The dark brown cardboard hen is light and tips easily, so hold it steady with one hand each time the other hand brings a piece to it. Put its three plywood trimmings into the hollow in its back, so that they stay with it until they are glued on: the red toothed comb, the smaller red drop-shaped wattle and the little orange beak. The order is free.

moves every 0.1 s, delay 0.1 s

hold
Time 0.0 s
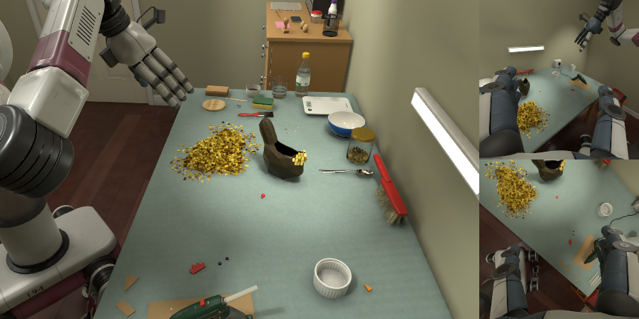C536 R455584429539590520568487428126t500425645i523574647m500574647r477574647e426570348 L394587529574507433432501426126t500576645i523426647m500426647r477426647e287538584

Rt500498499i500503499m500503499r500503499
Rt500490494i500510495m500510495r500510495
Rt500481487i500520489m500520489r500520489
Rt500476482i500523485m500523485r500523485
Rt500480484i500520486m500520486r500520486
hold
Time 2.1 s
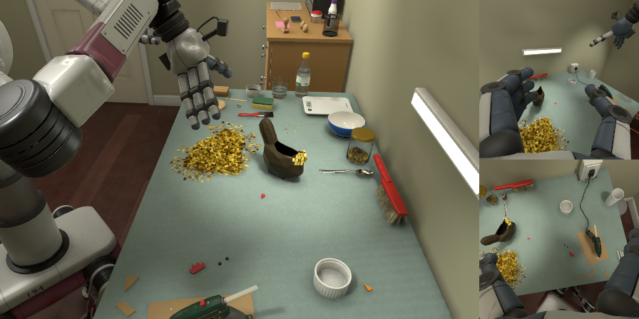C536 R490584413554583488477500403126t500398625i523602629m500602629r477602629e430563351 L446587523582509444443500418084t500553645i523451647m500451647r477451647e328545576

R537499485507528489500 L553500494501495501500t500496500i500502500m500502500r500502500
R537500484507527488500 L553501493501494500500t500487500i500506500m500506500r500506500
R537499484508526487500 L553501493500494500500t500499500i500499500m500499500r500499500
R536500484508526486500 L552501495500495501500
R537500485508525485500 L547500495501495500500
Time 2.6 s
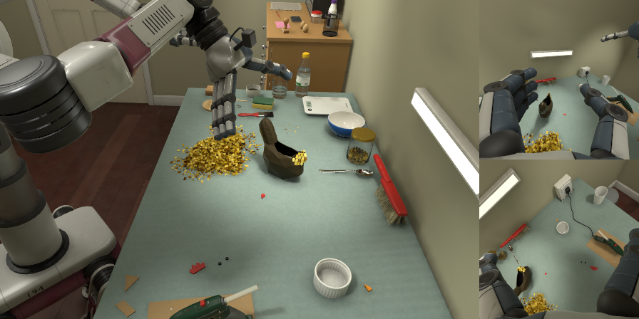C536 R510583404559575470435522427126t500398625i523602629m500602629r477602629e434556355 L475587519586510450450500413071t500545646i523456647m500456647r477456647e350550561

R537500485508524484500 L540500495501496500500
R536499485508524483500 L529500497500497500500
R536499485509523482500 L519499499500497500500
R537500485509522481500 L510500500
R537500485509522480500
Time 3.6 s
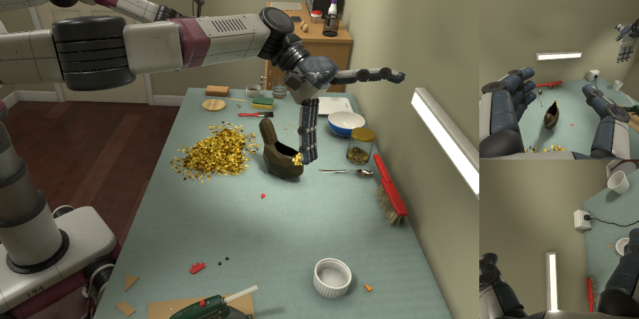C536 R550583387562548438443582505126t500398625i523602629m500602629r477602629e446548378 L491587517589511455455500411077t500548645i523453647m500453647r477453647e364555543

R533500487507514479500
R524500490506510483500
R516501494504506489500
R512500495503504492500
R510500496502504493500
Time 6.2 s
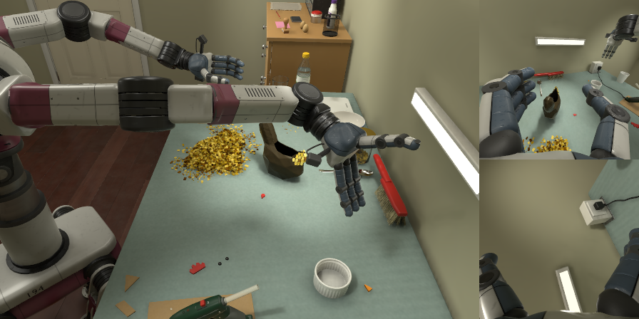C536 R566611380561534428477594525126t500398625i523602629m500602629r477602629e456579397 L491617518589511455455499411077t500548645i523453647m500453647r477453647e365586553

R500520500e504519493 L500521500e502526516
R500520499e504519492 L500521501499500501500e501528517
R501521501e504519494 L501521500e502528517
R501522500e505521493 L501523500e502532518
R501524500499500501500e505523492 L500525499e502537519
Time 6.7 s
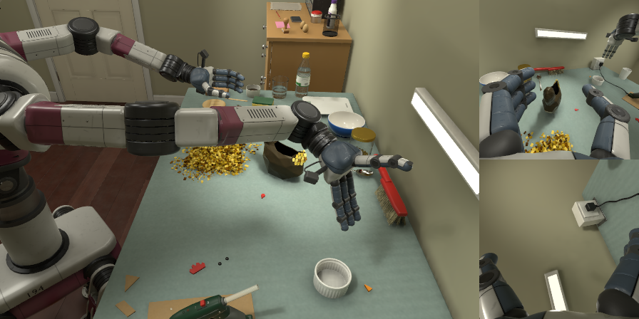C536 R566623381561534428476594525126t500398625i523602629m500602629r477602629e458589393 L492628518589512455455498411077t500548645i523453647m500453647r477453647e365600561

R501522500e504522492 L500523500e502538519
R500520500e504522492 L500520500e502537518
R500521500e504523492 L500520500e502539518
R500522500e504525492 L500522500500501500500e503542517
R500522500e503527491 L500522500e503544517
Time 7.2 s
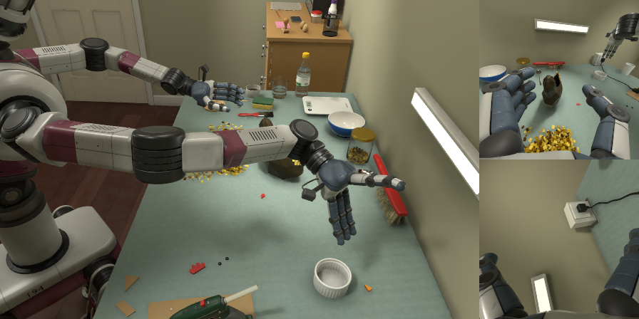C536 R566635381561535428475594524126t500398625i523602629m500602629r477602629e460601389 L492641518589512455455498411077t500548645i523453647m500453647r477453647e367621571

R500520500e503527492 L500519500e504543515
R500519499e503527492 L500518500e504541514
R500519499e502529493 L499518500e505539513
R500519499e502530493 L499518500e505537513
R500519500500500499500e501530493 L500518500500500499500e506534512
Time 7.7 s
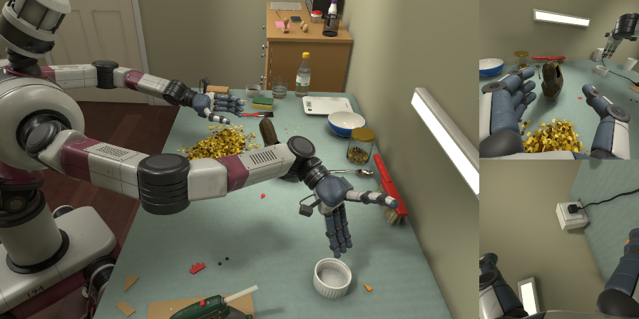C536 R566646381560535428475594524126t500398625i523602629m500602629r477602629e462616384 L492652518588512455455498411077t500548645i523453647m500453647r477453647e369643579

R499518500e501530494 L500518499e507532512
R499518499500500499500e501532494 L499516499500500499500e507530512
R499515498e500532495 L499514500e507526512
R499512498501501499500e500530496 L499510500501500499500e508521512
R499507499e500521498 L499506499e506512509
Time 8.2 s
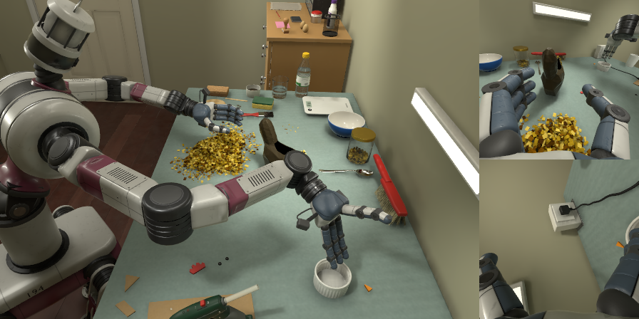C536 R566655380561534429476594525126t500398625i523602629m500602629r477602629e462633381 L491660518589511455455498411077t500548645i523453647m500453647r477453647e372660585

R499503500500500499500e500511498 Le504502505
R499499499 L499498499500500499500
hold
R501503501500500500500
L501503500
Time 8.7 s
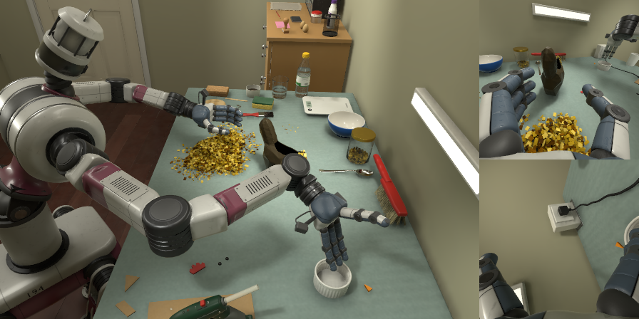C536 R565656380561534429478594526126t500398625i523602629m500602629r477602629e462638380 L491661517589510455455500411077t500548645i523453647m500453647r477453647e374662588

hold
R504501499 L505501500
R519502496 L520502501
R533506494e517491524 L533502502
R540516494e523493532 L535501502
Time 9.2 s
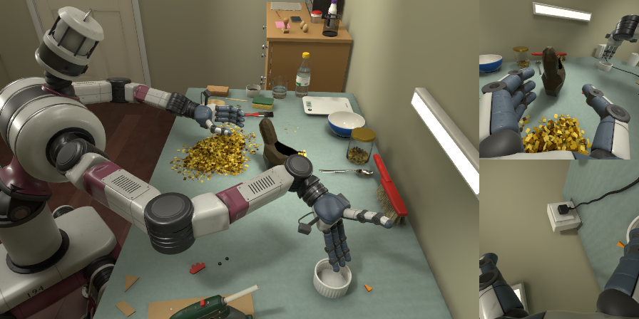C536 R569657379561534429478594526126t500398625i523602629m500602629r477602629e464637382 L495661517589510455455500411077t500548645i523453647m500453647r477453647e376661586

R539524494 L527500502
R533523495 L515500501501500500500
R523518497 L505501501
R511510499
R504503500
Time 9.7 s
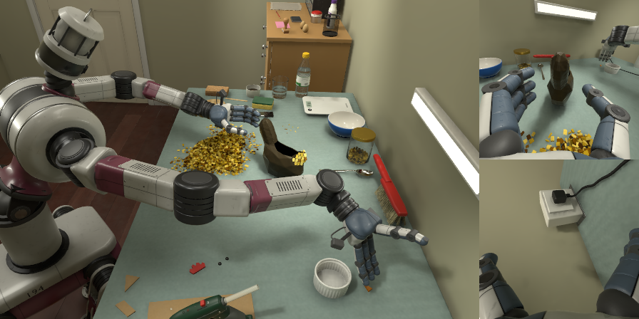C536 R587666376561534428478594526126t500398625i523602629m500602629r477602629e474635399 L506661518589511455454501411077t500548645i523453647m500453647r477453647e384653580

hold
hold
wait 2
L500501500
L500502500
hold
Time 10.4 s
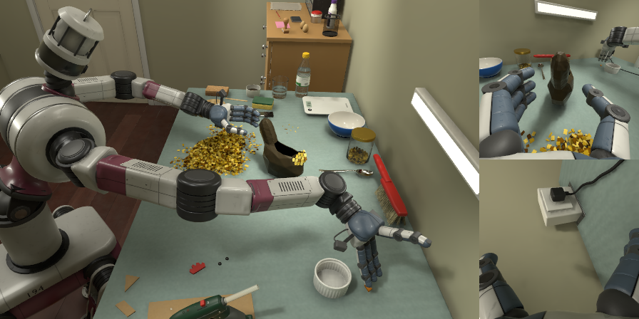C536 R588667376561534429478594526126t500398625i523602629m500602629r477602629e475636400 L506662518589511455455501411077t500548645i523453647m500453647r477453647e383653580

hold
R503512494500503500500
R507523489500505500500
R506527492
R502522498500502501500
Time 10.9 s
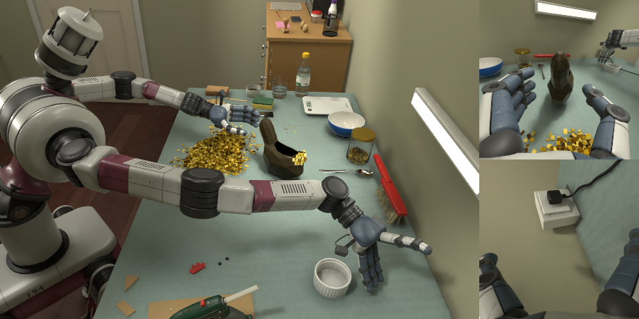C536 R589672374559534427479594527126t500398625i523602629m500602629r477602629e477638405 L506662518589511455455501411077t500548645i523453647m500453647r477453647e383653580

R496513507504504503500
R493510517507506505500
R491510526510507507500i500505496m500505496r500504496
R489510531512507508500i500508493m500507493r500507493
R488511534513503509500i500509492m500509492r500509492
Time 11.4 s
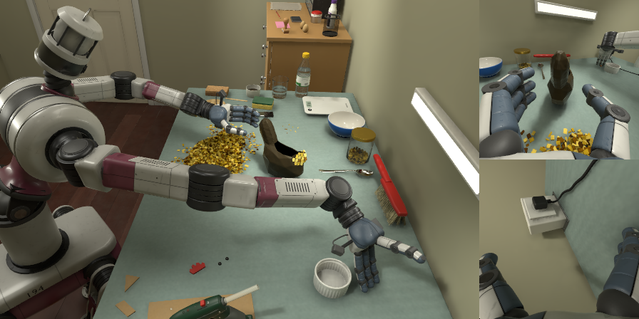C536 R586678379550544426476590537126t500398625i523596634m500596634r477596634e480640412 L506662518589511455455501411077t500548645i523453647m500453647r477453647e383653580

R489512535513497509500i500510491m500510491r500510492 L501500499
R488512535512492509500i500511490m500511491r500510492
R488512534511489509500i500510490m500510491r500510491
R487512533510487508500i500509492
R486512530509487508500i500506495m500507493r500508492
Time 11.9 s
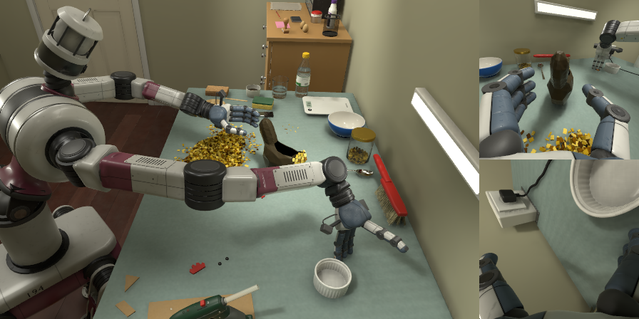C536 R580682396545568442458574553126t500398625i523601629m500602629r477601630e478635408 L506662518589511455455501411077t500548645i523453647m500453647r477453647e383654580

R487510525507489507500i500503497
R491506519505491505500i500499500
R496494509502495503500i500498502
R500482502500498501500r500505495
R502477499i500501499m500501499r500501499
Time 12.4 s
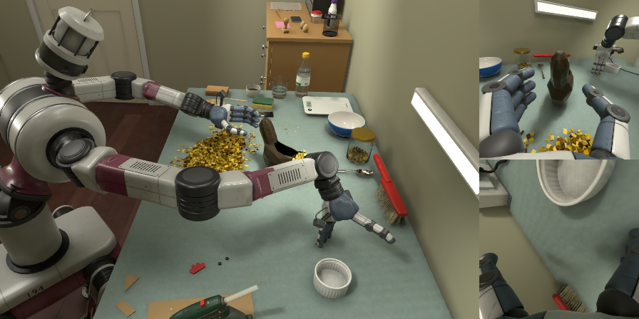C536 R575684408545579459441561553126t500398625i523602629m500603628r477603628e475634401 L506662518589511455455501411077t500548645i523453647m500453647r477453647e383654580

R502481498m500499500r500499500
R502490499i500499500
R501496500
R500499500m500502498
Rm500503498r500503498
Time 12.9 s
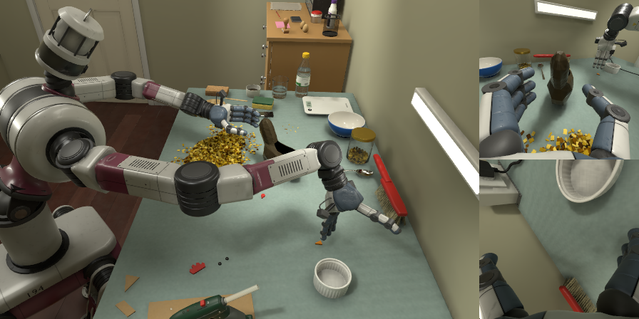C536 R575676407545579459441561553126t500398625i523600630m500599631r477599631e475632402 L506662518589511455455501411077t500548645i523453647m500453647r477453647e383653580

hold
Rt500503503m500498501r500503498
Rt500512510i500502499m500488509
Rt500521517i500503499m500478515r500500501
Rt500523517i500502500m500477515
Rt500519512m500482510r500500501
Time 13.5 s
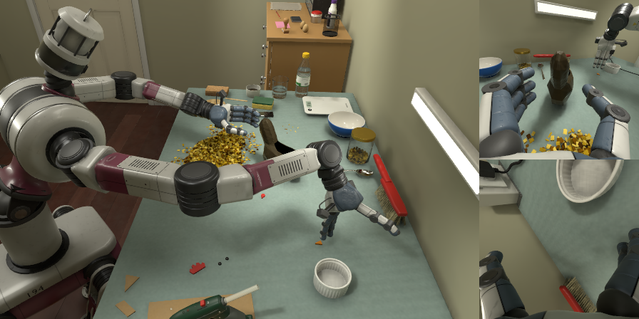C536 R575676407545579458441562553126t500406633i523602629m500592636r477603628e475632401 L506662518589511455455501411077t500548645i523453647m500453647r477453647e383653580

Rt500512507
hold
hold
R496503503501495505500t500506500m500495500
R491507506501490511500t500513500m500487500
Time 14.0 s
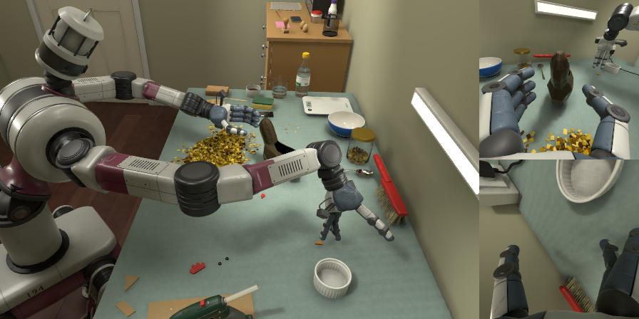C536 R575676407545579458441562553126t500424645i523603629m500574646r477602630e475632401 L506662518589511455455501411077t500548645i523453647m500453647r477453647e383653580

R487509508501486515500m500488500
R485510509502484517500t500510500m500489500
R484511510503482518500t500508500m500488500
R483512510504481518500t500507500m500488500
R483512510505481517500t500506500m500488500
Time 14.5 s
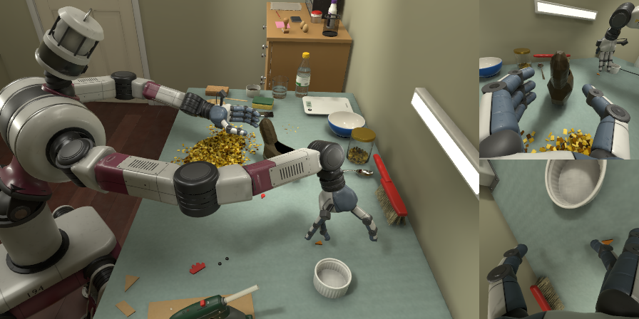C536 R568681412532590471416541536102t500438645i523603629m500557647r477602630e475632401 L506662518589511455455501411077t500548645i523453647m500453647r477453647e383653580

R484512510506480517500t500507499m500488496
R484512510506480516500t500507500m500488492
R484512510507480515500t500508499m500487486
R485511509508481513500t500509500m500488488
R486510508508483511500t500510497m500489492
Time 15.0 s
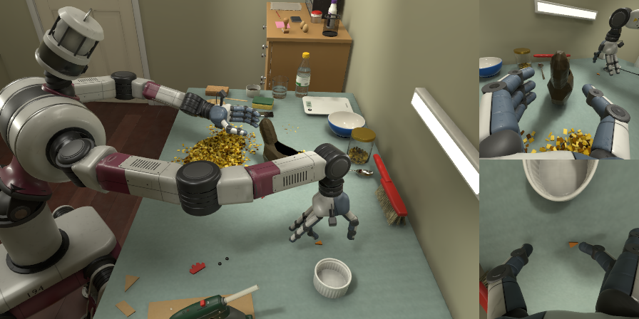C536 R559688417510599489401511504072t500447645i523603629m500537639r477602630e476633403 L506662518589511455455501411077t500548645i523453647m500453647r477453647e383653580

R490507506506487508500t500510493m500491496
R493505504504491505500t500510490m500498499
R497503502502496503500t500511487m500496500
R499501500t500511489m500498500
R500500500500500500500t500509493
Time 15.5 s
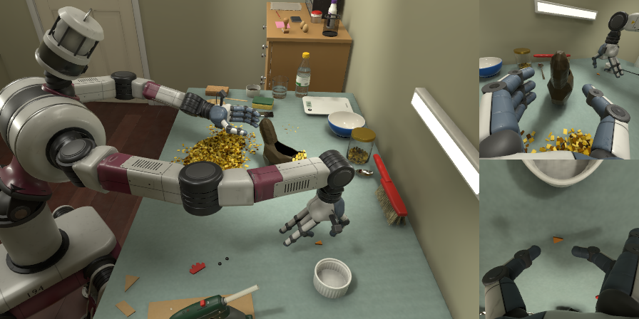C536 R554691420498600500401498483045t500463636i523603629m500526631r477602630e477634405 L506662518589511455455501411077t500548645i523453647m500453647r477453647e383653580

Rt500507497
Rt500496504m500497499
R500502500t500503501m500499500 L501499500
R500509500 L506494496500499500500
R500516501500501500500t500505498 L513490491
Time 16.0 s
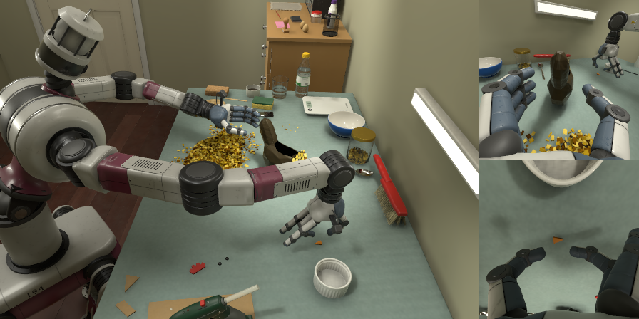C536 R554692420498600500401498483036t500470631i523603629m500523630r477602630e477635405 L506662518589511455455501411077t500548645i523453647m500453647r477453647e384653580

R500519501 L523499486500499500500
R500517500 L529512485
R501515499 L529513486
R500511500 L524506489500499500500
R500506500 L513501493
